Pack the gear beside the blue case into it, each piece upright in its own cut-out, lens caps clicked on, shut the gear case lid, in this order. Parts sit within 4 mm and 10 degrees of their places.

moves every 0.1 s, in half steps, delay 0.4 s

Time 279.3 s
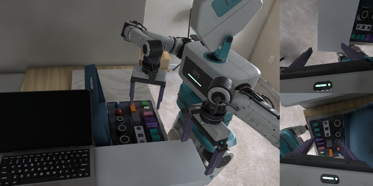C538 R521663435499600498401500516104e501613507 L561655365500600500459500591128e626617339

R444470506501536502500e515466512
R444472504501534502500e510478505
R442474504500534500500
R441474507498536501500
R441476507499536503500
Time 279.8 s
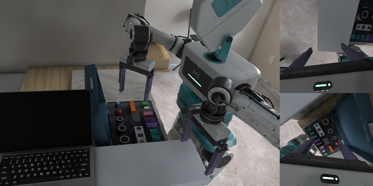C538 R507653437499600497413501549104e504606511 L561655365500600500459500591128e626617339

R441476507501536502500
R443476506501536502500
R442474504499534503500
R441476507499534503500
R441478507501536502500
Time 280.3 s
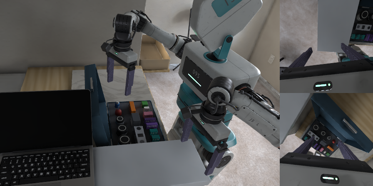C538 R491645439498600497434501575104e506602511 L561655365500600500459500591128e626617339

R440482505501536502500
R442488504501534502500
R446496505499528503500
R463508505499518503500
R480516503
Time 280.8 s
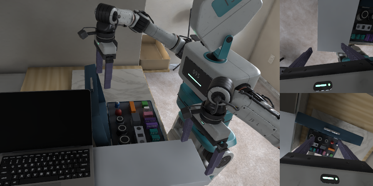C538 R473638441496600498467500594104e509599503 L561656365500600500459500591128e626617339

R492512501
hold
hold
hold
R499510498
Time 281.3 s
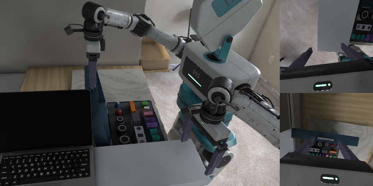C538 R464640442495600498481501598104e510601498 L561656365500600500459500591128e626617339

R500520496502500499500
R499524498
R499522498
R500518500
R500512500
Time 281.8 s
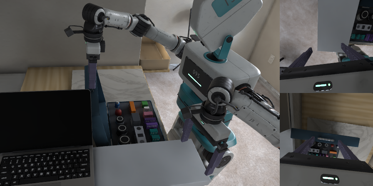C538 R464642441495600499481500598104e509602499 L561655365500600500459500591128e626617339

hold
hold
R500500500501500502460
R500500500501500502460
R500500500500500500460
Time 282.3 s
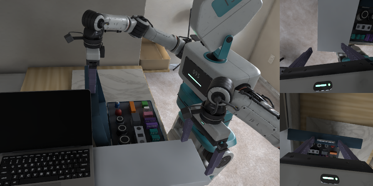C538 R464646441495600499481500598104e507604500 L561656365500600500459500591128e626617339

hold
hold
R500500500500500500460
R500500500500500500490
R500500500500500500490
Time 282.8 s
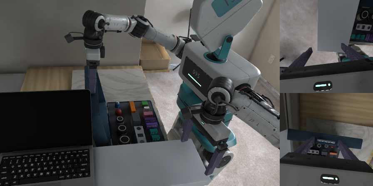C538 R464646441495600499481500598081e507604500 L561656365500600500459500591128e626617339

R500500500500500500490
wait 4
R518494504
R540490509
R562488513
R578488516
R588494519
R592500519
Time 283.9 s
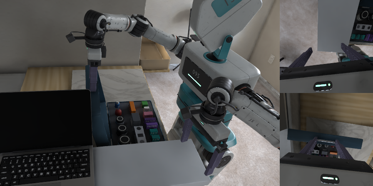C538 R468645442494600499481500598080e507602505 L561656365500600500459500591128e626617339

R592508519e503486542
R592514519
R591522520
R588528519
R585534517
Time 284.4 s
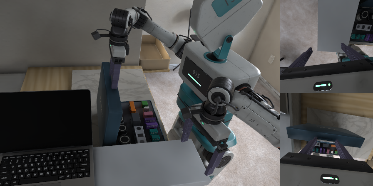C538 R489644446493600499481500598080e506599516 L561656365500600500459500591128e626617339

R581540517
R578548516
R576554516
R569560515
R565564514
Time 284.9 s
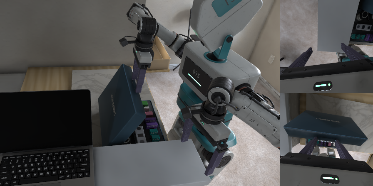C538 R513651451494600499481500598080e507597524 L562656365500600500459500591128e626617339

R560570512
R555576511e495510481
R547578510
R542580510
R535582508
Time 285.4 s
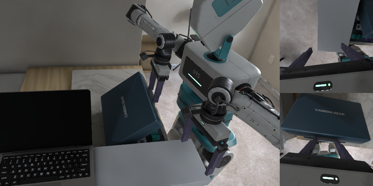C538 R535669455494600499481500598080e505599523 L562656365500600500459500591128e626617339

R528580507
R519570506
R512558504
R508544504
R503534503
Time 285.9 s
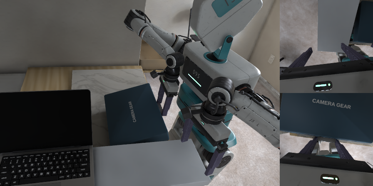C538 R546691457494600499481500598080e504604514 L562656365500600500459500591128e626617339

R503526501
R501524502
R501524502
R499524503
R499520503
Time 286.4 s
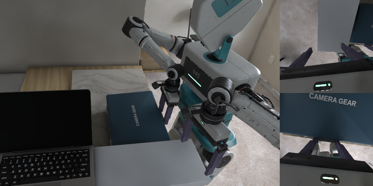C538 R549702458495600499481500598080e503609509 L561656365500600500459500591128e626617339

R498514501
hold
hold
R500502500
R500498500500500500524
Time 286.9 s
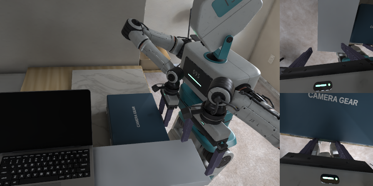C538 R549705458495600498481501598080e502611508 L562656365500600500459500591128e626617339

hold
hold
hold
R499498496
hold
R499498498
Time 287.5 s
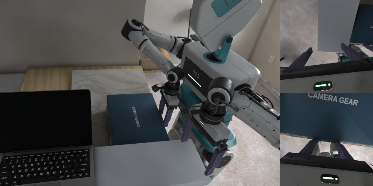C538 R549705458495600498481501598085e502611508 L561656365500600500459500591128e626617339

R500488500
R500472500
R499450498e509468518
R499430498
R500416500
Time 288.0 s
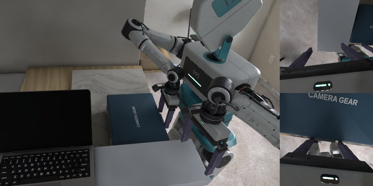C538 R549704458495600498481501598104e502610508 L561655365500600500459500591128e626617339

R500410500
R500416500
R500430500
R498454501
R498476501
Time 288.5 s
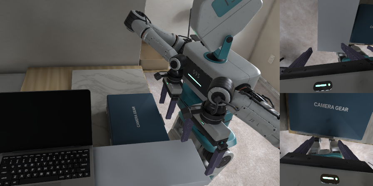C538 R549684458494600498481501598104e505601515 L561656365500600500459500591128e626617339

R500490500
hold
hold
hold
hold
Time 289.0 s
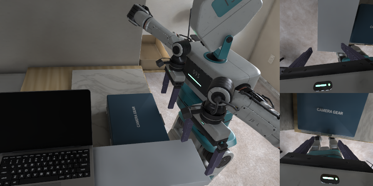C538 R549673458495600498481501598104e507597518 L561656365500600500459500591128e626617339

hold
hold
hold
hold
hold
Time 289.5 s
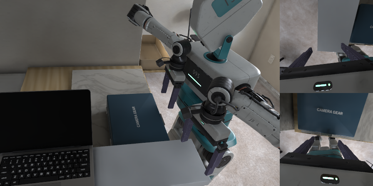C538 R549673458494600498481501598104e507597518 L561656365500600500459500591128e626617339

hold
hold
hold
hold
hold
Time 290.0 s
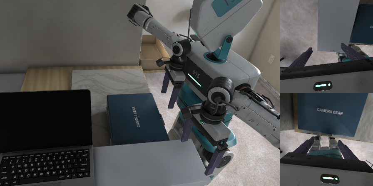C538 R549673458494600498481501598104e507597518 L561656365500600500459500591128e626617339

done
